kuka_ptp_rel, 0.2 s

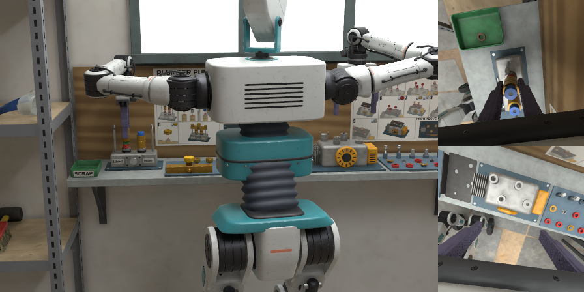R joints 13 100 7 122 -71 102 -147, 311 -401 221, 0 0 -100, 0 -100 0, 128. L joints 91 53 -86 73 -91 95 -77, 540 392 125, 0 0 -100, 99 -13 0, 32. Torso joints 328. Base. Camera -1679 457 631, 95 -18 -25, -19 -98 -1

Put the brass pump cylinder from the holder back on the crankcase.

R: PTP_REL {A1 -0.15, A2 0.10, A3 0.08, A4 -0.01, A5 0.04, A6 -0.09, A7 -0.01}
L: PTP_REL {A1 -0.95, A2 0.06, A3 -0.18, A4 0.07, A5 -0.27, A6 -1.06, A7 -0.01}
L: GRIP(0.0)
